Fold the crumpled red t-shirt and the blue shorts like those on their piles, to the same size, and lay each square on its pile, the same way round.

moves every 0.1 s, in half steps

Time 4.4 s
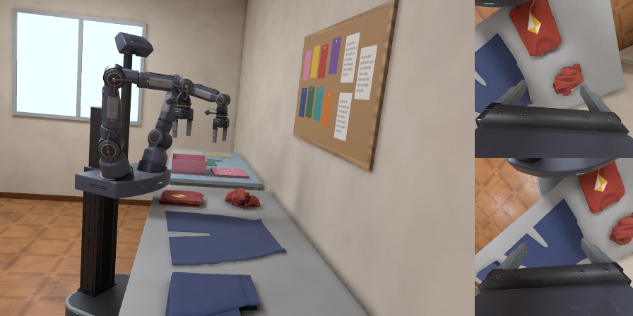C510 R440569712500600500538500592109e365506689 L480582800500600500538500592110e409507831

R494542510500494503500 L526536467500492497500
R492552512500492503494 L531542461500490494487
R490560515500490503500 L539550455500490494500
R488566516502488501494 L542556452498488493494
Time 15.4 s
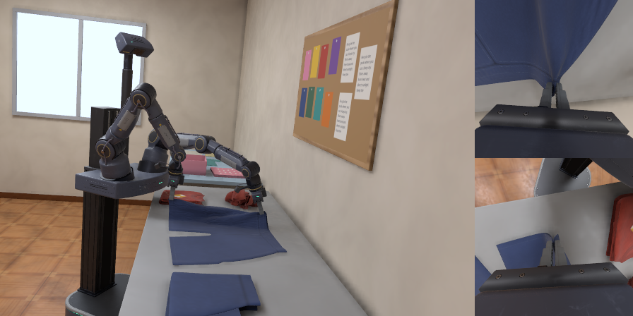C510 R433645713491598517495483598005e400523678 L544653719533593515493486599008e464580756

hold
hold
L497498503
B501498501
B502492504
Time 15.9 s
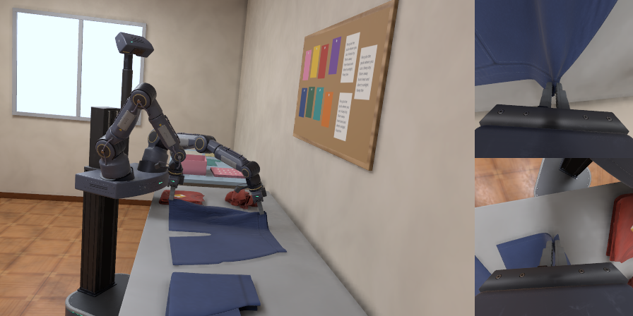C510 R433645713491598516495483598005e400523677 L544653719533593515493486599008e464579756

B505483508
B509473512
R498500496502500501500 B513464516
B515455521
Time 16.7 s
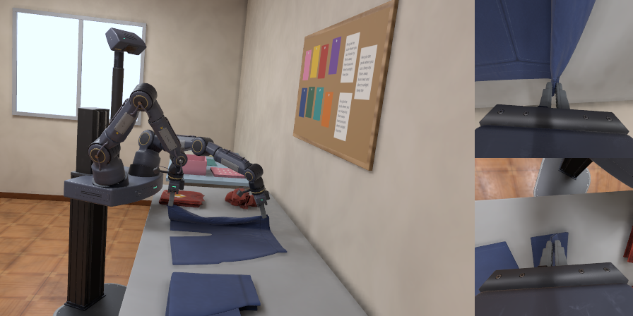C510 R437645685488598516484483597005e409523646 L547653704531593519482486597008e463580732

B523434530
B523433531
B523435531
B522439529
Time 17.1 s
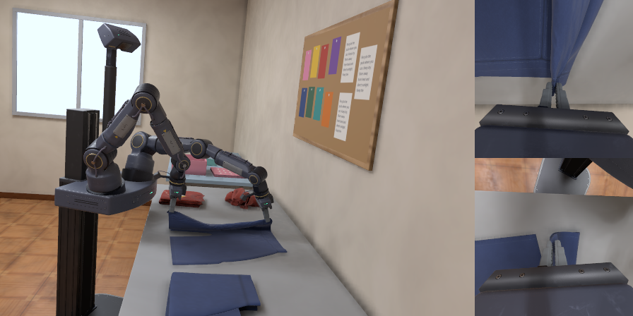C510 R442645662487598515475482595005e418523621 L550653691529593522474486595008e464580711

B520443527
B518447525
B515454521
B512463517
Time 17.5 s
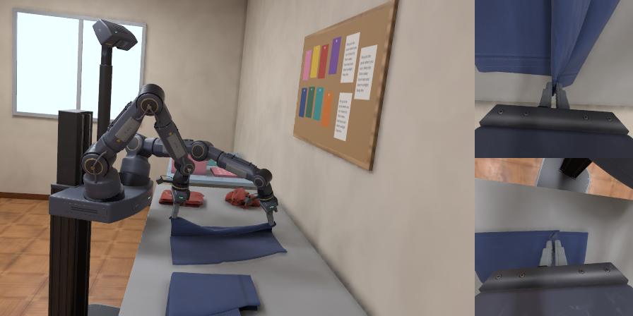C510 R448645645486598514469482593005e426523602 L554653681528593524467486593008e466579696

B510471513
B507480509
B503490505
hold
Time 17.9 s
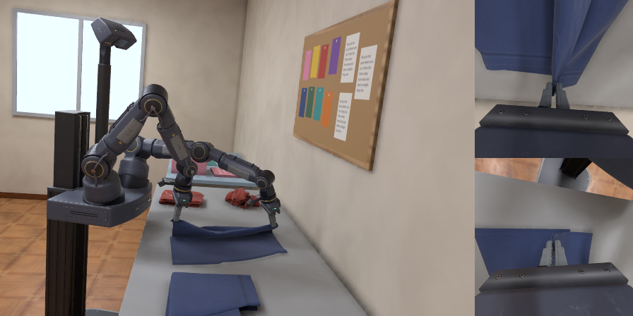C510 R451645638486598514466482592005e430523595 L556653677527593525464486592008e468579689

hold
hold
hold
hold
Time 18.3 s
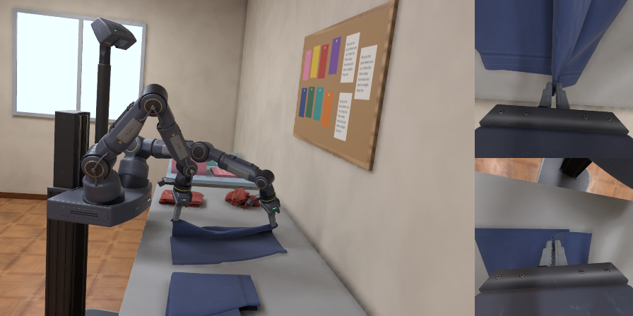C510 R451645639486598513466482592005e430523595 L555653678527593525464486592008e468579689

hold
hold
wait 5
L496498502
R497498503 L495498503 B501499500
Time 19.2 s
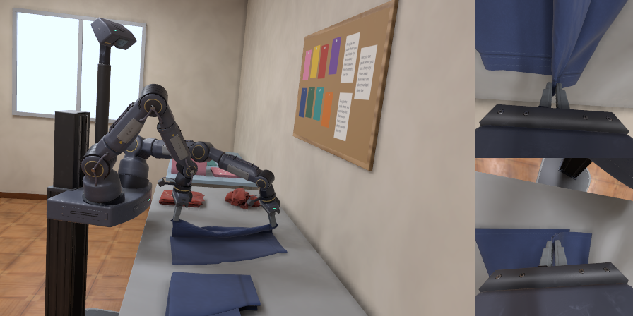C510 R451645638486598513466482592005e430523595 L555653678527593525464486592008e468579689

R496498507 L495498506 B501497501
R494500510 L495498509 B502495501
R492500512 L494498510 B503493501
R491498513 L492496512 B503492501
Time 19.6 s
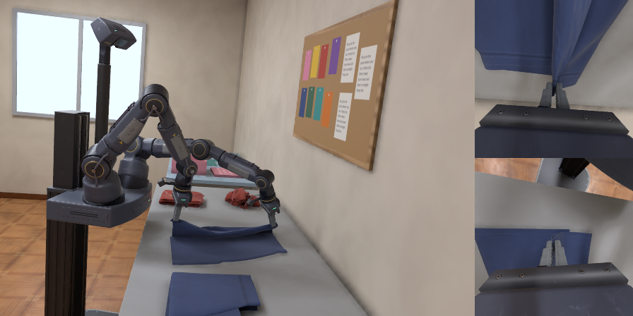C510 R451645639486598513466483592005e432523594 L555653678527593525464486592008e468576689

R491498516500502500500 L491498513500502500500 B504491502
R490498521 L490498518 B504490503
R490500521 L491498519 B505489503
R490500523 L490500521 B505488502
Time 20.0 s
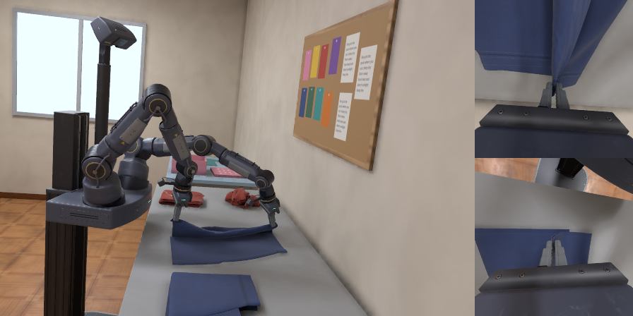C510 R451645639486598513466483592005e434523594 L555653678527593525464486592008e469571687

R488498524 L487496521 B506487502
R488498526500502500500 L488498524500502500500 B506486503
R486498528 L488496524 B507486504
R486500528 L488498524 B507485503
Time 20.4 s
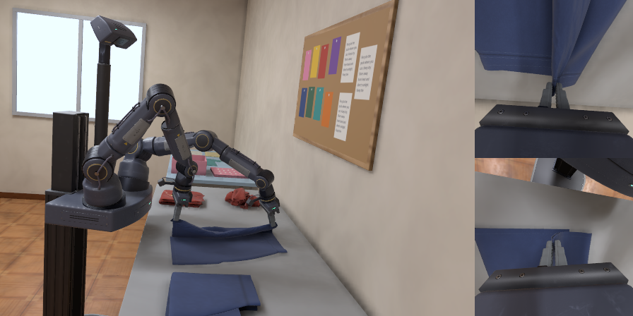C510 R451645639486598513466483592005e437523592 L555653678527593525464486592008e470566685

R486498528 L489498525 B507485503
R486498528500502500500 L489498525500502500500 B506484503
R485498529 L488498524 B506484504
R485500529 L488496524 B507484504
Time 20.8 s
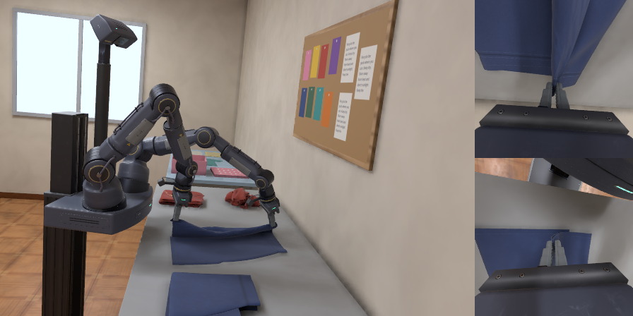C510 R451644639486598513466483592005e440522591 L555653678527593525464486592008e472562682

R486500528 L488498524 B507485503
R489500528500502500500 L489498522500502500500 B507485503
R486498528 L488498524 B506486503
R486498525 L489496522 B506486503
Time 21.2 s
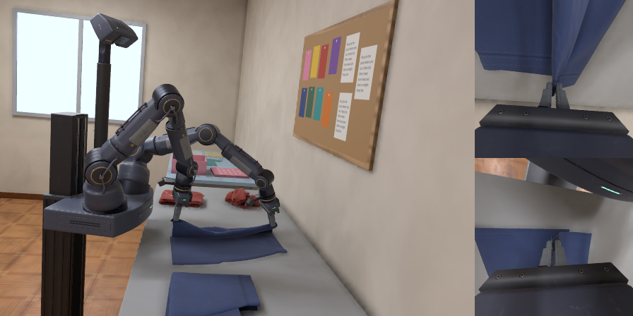C510 R451645639486598513466483592005e443522590 L555653678527593525464486592008e473558679

R489498522 L491498519 B505487502
R489498522503502500500 L491498519500502500500 B505488503
R490498518 L491498516 B505490503
R490498518500500500500 L491498516 B504491502
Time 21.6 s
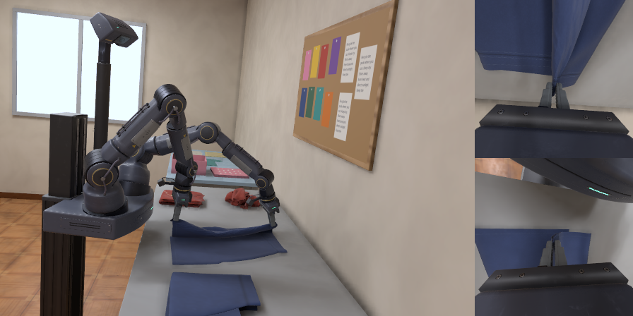C510 R451644639486598514466482592005e446522589 L555653679527593524464486592008e474556677

R493500518 L492498512 B504492501
R492500512 L493498508 B503493501
R495498509 L496498507 B502494501
R495498506 L496498507 B501496501
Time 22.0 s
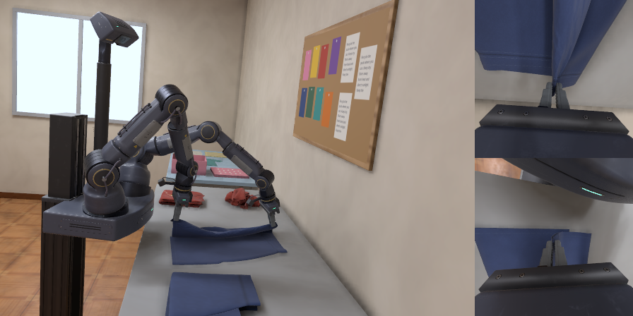C510 R451644639486598513465483592005e447522589 L555653678527593525464486592008e475555675

B501498501
R496500502
R499500502
hold
hold
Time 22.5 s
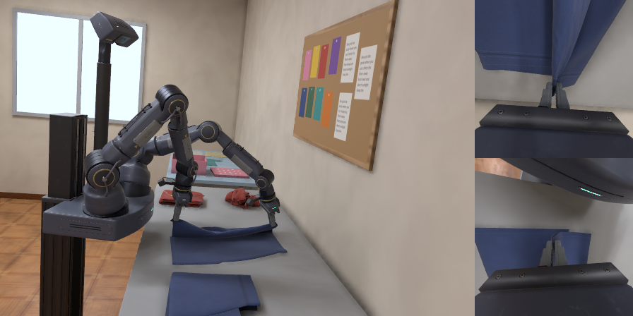C510 R451645639485598513465482592005e447522589 L555653678527593525464486592008e475554675

hold
hold
R498482499503500500500 L497490497501502498500
R498464499504502501500 L497480497504504495500
R498448499507502501500 L497468495505506494500
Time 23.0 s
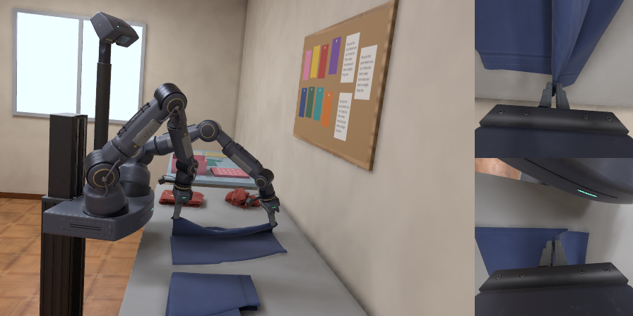C510 R451641639485598515466481592005e445521586 L555651678528593525465485592008e474553675

R498438499509502502500 L497462492508508494500
R500430494510502501500 L498460490509508492500
R501428493511502502500 L498460487511510491500
R501436493511502502500 L499462486511510491500
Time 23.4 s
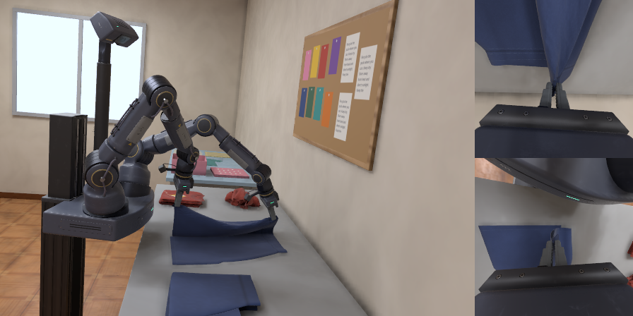C510 R451627638485596522467474591005e438516574 L555644676535589529470481593008e471546671

R501450493511502502500 L501470487511510491500
R502466491511502502500 L501480487511508491500
R502478489510502501500 L501484487509508492500
R503490487509502502500 L500492484507506495500
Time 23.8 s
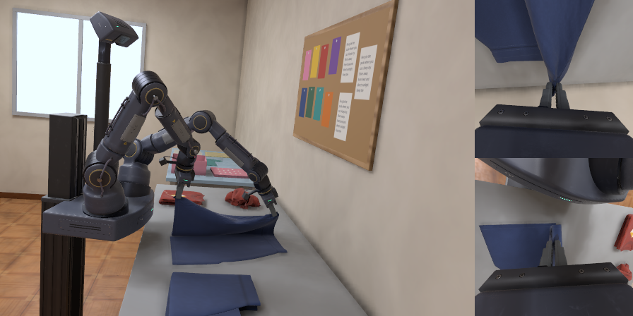C510 R452619636484594530469466589005e433514566 L555639673542584533474476594008e468543666

R502498486507502501495 L500498484505502497500
R503504481504502501500 L502502483504500498500
R503506479504502501500 L500502484506500500500
R504510477506502500500 L502504483506500500500
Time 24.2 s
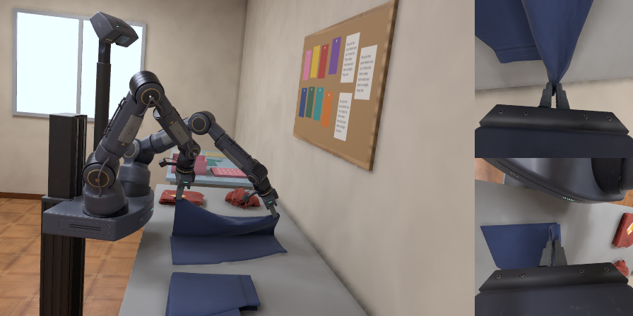C510 R453620633484593534471462588004e432514562 L555639670543583536475473593008e468545662

R507514474506500500500 L501506480504500498500
R506518471506500500500 L501508480504500498500
R506524468504502501500 L503510481504500498500
R506528466504502501500 L501514480504500498500
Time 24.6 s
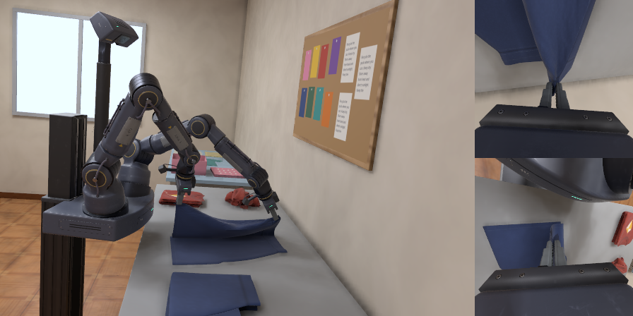C510 R455624627484591538471459586003e433516557 L556641666544581539475470592008e468548657

R507534464506500500500 L501518480504500498500
R509540463506500500500 L503520479504500498500
R508546460504502501500 L504524477506500500500
R508554457504502501500 L505528476
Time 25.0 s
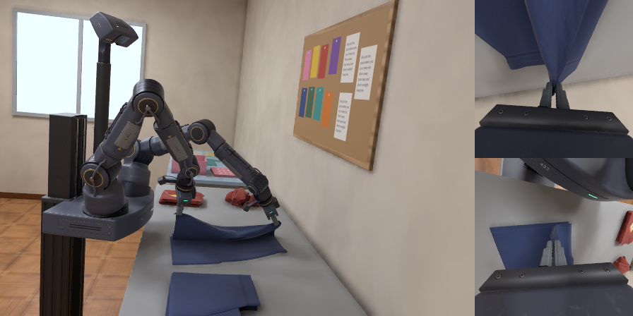C510 R457632619484589542472455585003e437521551 L557646661544580541474467591008e469554652

R510560455504502498500 L504532477504500498500
R511568454504502498500 L504536477504500498500
R509576453506500500500 L505540476504500498500
R510578455504500501500 L505542476504500498500
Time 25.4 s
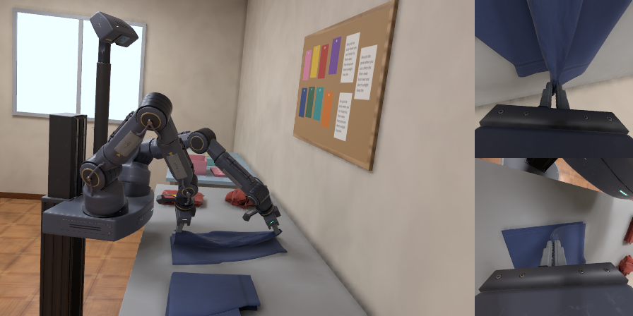C510 R459647609485588546473452583003e444532543 L559654656545578544474464590008e470563648

R508576457503500500500 L506540478
R506564466503502500500 L504532483503500500500
R504552474 L502526489
R503528487 L500514494
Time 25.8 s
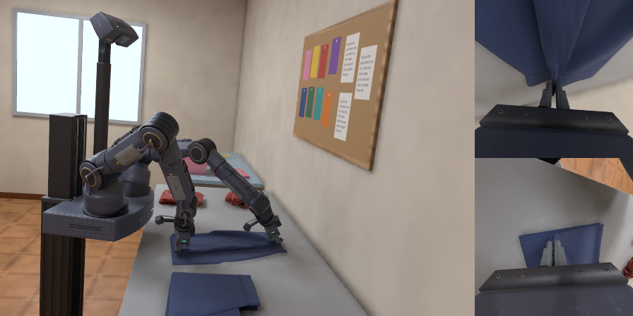C510 R461661601484586548474450582003e450544536 L560661652545577546473462589008e472572645

hold
L499498502
hold
hold
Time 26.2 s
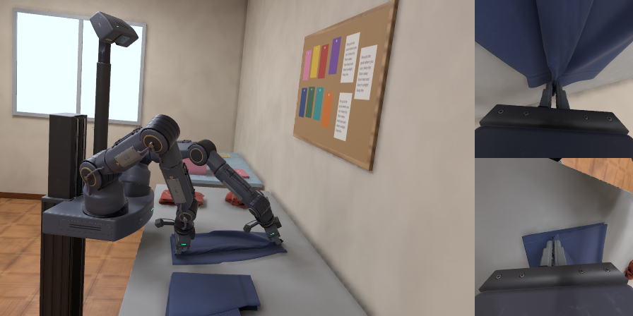C510 R461662600484587548474450582003e450545536 L560662651545577546473463589008e472573645

hold
hold
hold
R499498504
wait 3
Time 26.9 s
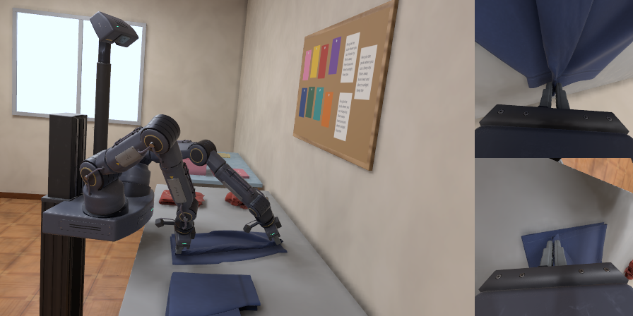C510 R461662601484587548474450582003e450545536 L560662651545577546473463589008e472573645

R498502493 L498502499
R499506486 L501506496
R499508483 L502508494
R499508486 L502506494
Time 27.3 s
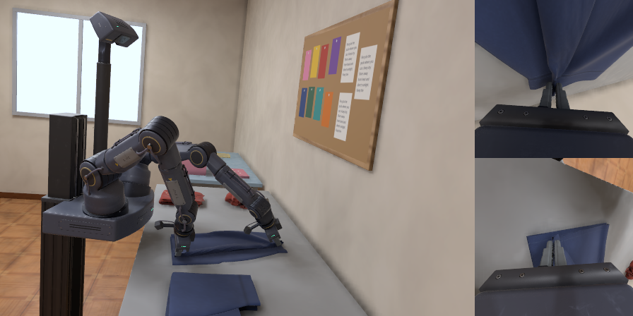C510 R462664598484586548474450582003e450546535 L561664650544577546473462589008e472575645

R499508486 L502506494
R499508486 L502506494
R498506490 L501504498
R498502496
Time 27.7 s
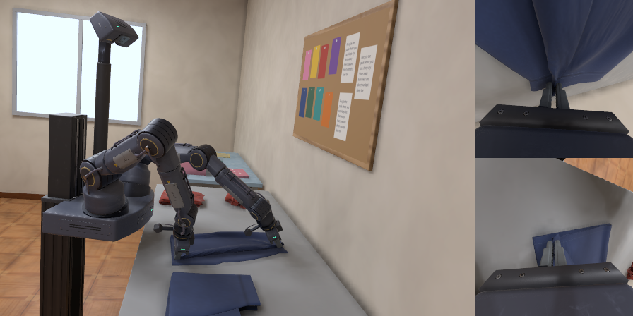C510 R462665595484586548474450582003e449547533 L561665649545577546473462589008e472578645

hold
hold
R499490502500500500523 L497492500500500500518
R498482499500500500537 L498486499500500500532
R498478493 L499480492
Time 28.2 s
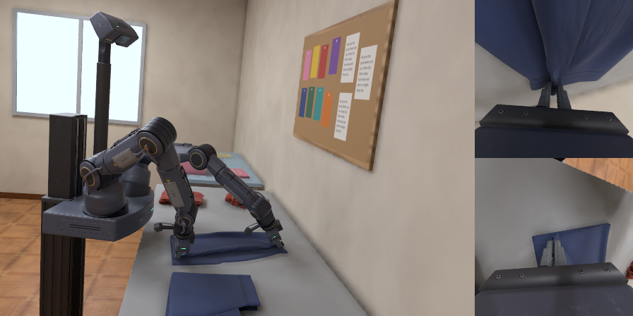C510 R462664595485586548474450582005e448546532 L561664649544577546473462589018e472577645

R501474487500500500540 L499474486500500500529
R502472483500500500529 L497468482
R501470480498500499517 L497466479500500500503
R500468484496500499500 L495466485498500499500
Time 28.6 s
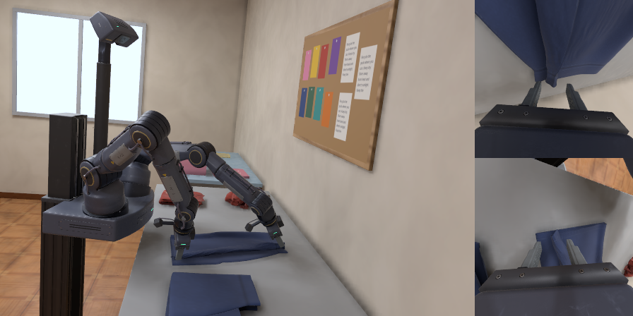C510 R462658591485587548474450583050e443542531 L561658645544577546474462589050e471575644

R501466493493500496500 L492466493496498499500
R501466498490502496500 L493464499493498499500
R503466500487502497500 L490464499492500501500
R507466501487502497500 L489462501492500501500
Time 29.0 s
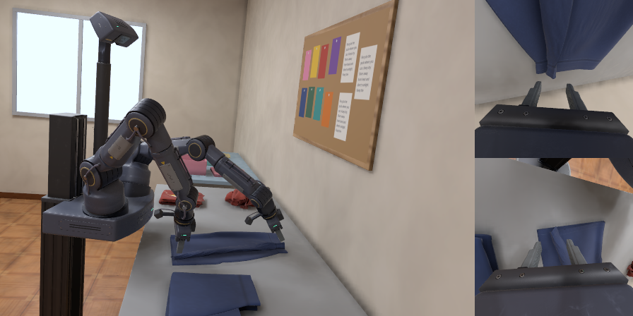C510 R463651590487590542474456586050e439533536 L560651644544579543473466590050e470567644

R509466502487502497500 L489464501493500502500
R509466502487502497500 L486464501493498502500
R512464505485502495500 L485462503493498499500
R512462508485502495500 L485462503493500499500
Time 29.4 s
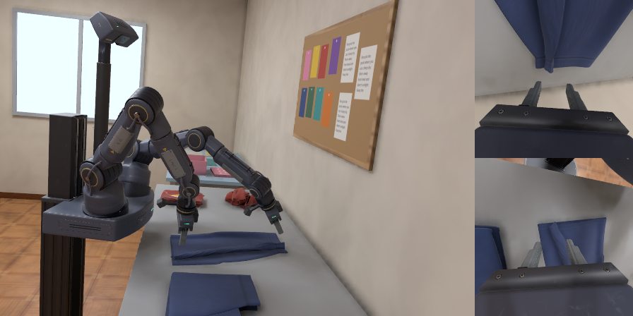C510 R465644590490594533474466590050e435525543 L558643644544581539472471592050e468558646

R513462509487502497500 L483462504492500501500
R516462509488502495500e483478522 L482462506492498501500
R516462509488502495500e484480521 L482462506493498502500
R516462512487502497500e488480524 L482464506494500500500
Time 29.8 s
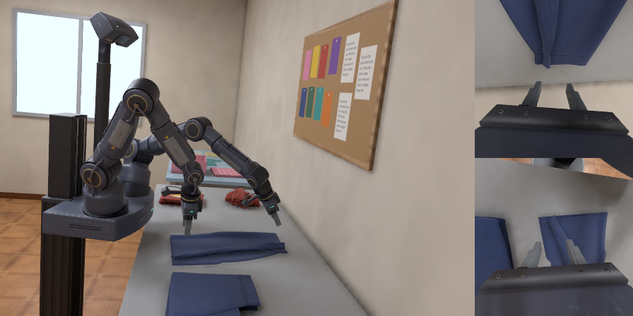C510 R469636592494597524474475593050e431519548 L554636644543583535472476593050e465549649

R514466515487500497500 L483468507494500500500
R511472512491500498500 L485474508494498500500
R508478509494502498500 L489480506
R503488505 L493488505
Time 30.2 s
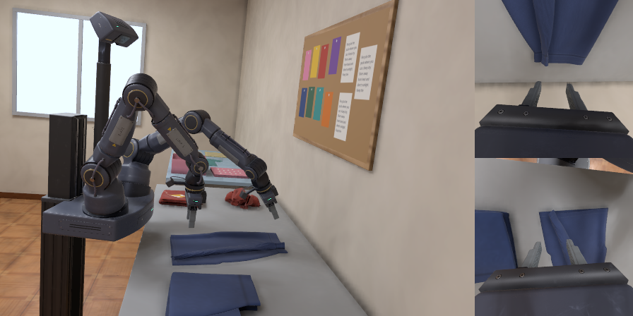C510 R472630594495598518475482595050e429516552 L552630645543585532471479594050e463543652

R500496503
hold
hold
hold
hold
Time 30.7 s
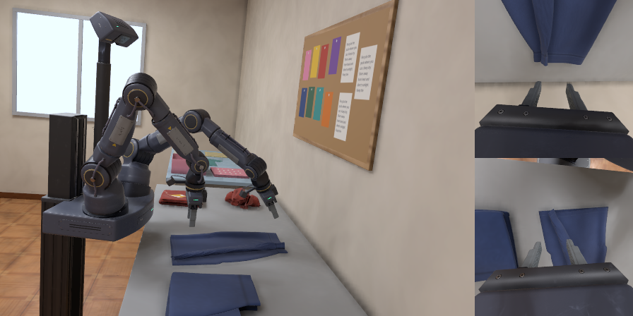C510 R472630594496598517475482595050e429516553 L552630646543585532471479593050e462542652

R502500504498494499500 L489494509499506502500
R506500508498488499505 L480490520497512503500
R511500515497480497500 L471486533496516507500
R514500517497476497509 L463484539496518510500
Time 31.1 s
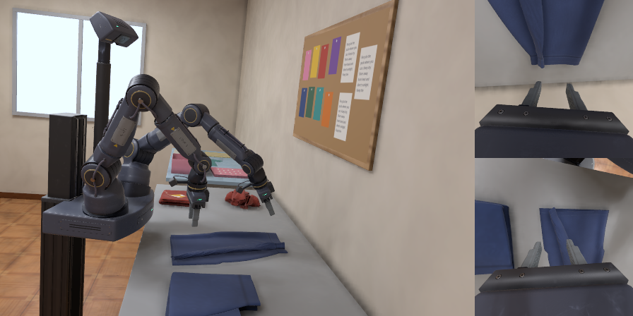C510 R474630596495599515465484592051e431517554 L547628650542587527481480596050e461537657

R517502520495474496500 L458482543496522510500
R519502521495472496506 L454482544496524510500
R519504524497468495500 L452486546495526512500
R519506524498468496504 L454486547495526512500
